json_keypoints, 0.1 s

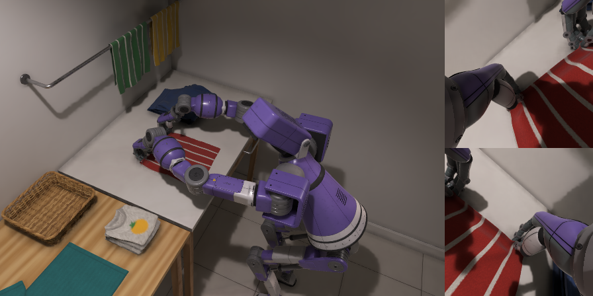R 765 -107 835, -3 0 -100, 99 13 -3, 0, tips 17 46 121, 26 55 125, 4 55 125, -13 51 122. L 761 84 835, -3 0 -100, -99 14 3, 0, tips 17 -47 120, 16 -59 125, 4 -53 123, -12 -52 122. Base. Camera -8 1027 2032, 27 -67 -69, -90 -42 5
{"right": {"points": [768.9, -107.3, 954.7, 755.1, -108.4, 835.1, 774.9, -105.8, 834.4], "thumb": [17.5, 45.8, 121.3], "index": [25.9, 55.3, 125.1], "middle": [4.2, 55.0, 124.6], "ring": [-12.6, 50.5, 121.9]}, "left": {"points": [764.3, 84.0, 954.6, 750.8, 85.4, 835.0, 770.5, 82.6, 834.4], "thumb": [16.7, -46.6, 120.4], "index": [16.4, -59.3, 124.7], "middle": [4.4, -53.4, 123.1], "ring": [-12.3, -52.5, 121.7]}, "base": [0.0, 0.0, 0.000]}

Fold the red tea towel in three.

{"right": {"points": [766.6, -106.6, 958.7, 752.3, -107.9, 839.1, 772.1, -105.2, 838.4], "thumb": [19.9, 71.5, 107.1], "index": [19.3, 36.8, 116.1], "middle": [4.4, 46.5, 120.1], "ring": [-12.6, 50.3, 121.8]}, "left": {"points": [765.1, 85.1, 958.6, 750.9, 86.8, 839.0, 770.7, 84.0, 838.3], "thumb": [19.5, -68.9, 107.8], "index": [19.8, -38.6, 116.2], "middle": [4.9, -48.4, 120.6], "ring": [-12.3, -53.3, 121.7]}, "base": [0.1, 0.0, 0.000]}
